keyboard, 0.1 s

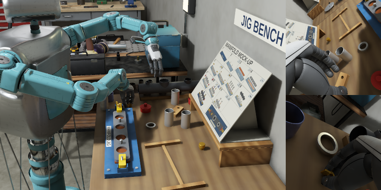R -87 698 1376, 0 100 0, 46 0 89, 8, tips 16 33 124, 22 56 125, 4 58 126. L 52 523 1360, 1 100 -1, -39 1 92, 31, tips 15 -24 124, 21 -70 125, 4 -70 125. Base. Camera 713, 0 43 90, 100 1 0

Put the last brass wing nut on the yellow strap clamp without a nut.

R> r8 s1 x8
